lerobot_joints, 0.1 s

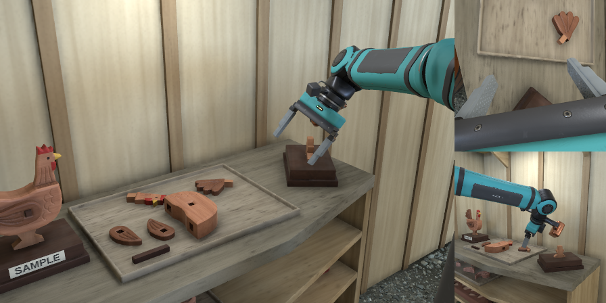R joints 7 -11 113 37 82 37, 541 79 132, 4 60 -80, 76 50 41, 100. Camera -454 515 565, 89 -24 -38, -26 -96 -1
{"j1.pos": 6.6, "j2.pos": -11.3, "j3.pos": 113.3, "j4.pos": 37.2, "j5.pos": 82.2, "j6.pos": 37.2, "grip.pos": 91}

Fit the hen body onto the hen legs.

{"j1.pos": -1.9, "j2.pos": -14.4, "j3.pos": 115.0, "j4.pos": 31.4, "j5.pos": 77.4, "j6.pos": 33.6, "grip.pos": 91}
